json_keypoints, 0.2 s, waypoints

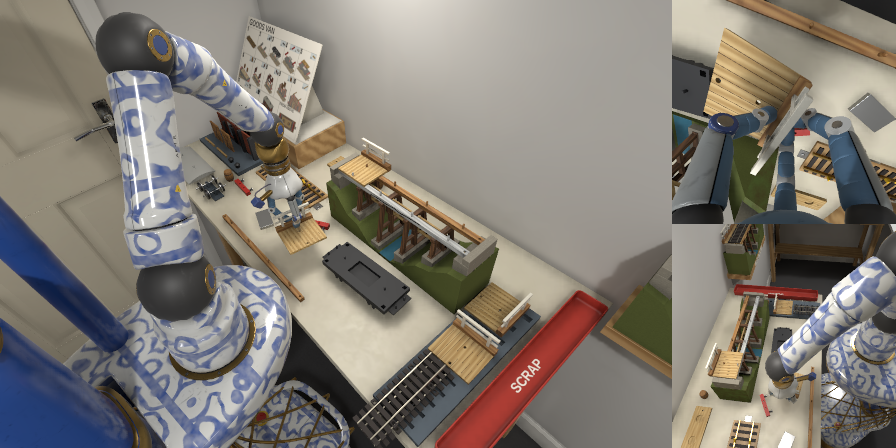R 401 139 94, -4 -12 -99, 37 92 -12, 11, tips 0 -17 146, 8 8 143, -7 8 144. Base. Camera -23 -452 778, 49 51 -71, 64 -76 -10
{"arm": {"points": [406.3, 152.7, 212.8, 395.5, 124.7, 95.6, 406.8, 152.8, 91.8], "thumb": [0.0, -17.2, 146.1], "index": [8.4, 8.2, 143.5], "middle": [-7.1, 8.2, 143.8]}, "base": [0.0, 0.0, 0.000]}

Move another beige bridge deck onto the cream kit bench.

{"arm": {"points": [392.5, 184.4, 177.4, 387.2, 160.7, 59.5, 391.9, 180.2, 57.1], "thumb": [0.0, -6.8, 141.6], "index": [4.8, 2.9, 140.8], "middle": [-3.0, 1.8, 140.5]}, "base": [-0.2, -0.1, 0.000]}
